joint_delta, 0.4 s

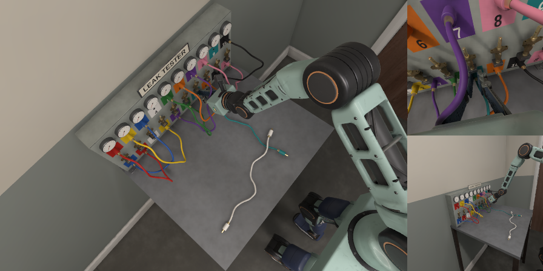R joints 19 57 8 101 -13 -29 -2, 727 -101 69, 79 0 -61, -1 -100 0, 13. Torso joints 406. Base. Camera 319 224 938, 30 -21 -93, -75 -65 -10

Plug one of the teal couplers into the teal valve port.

R501497500506499498500518 B500500500
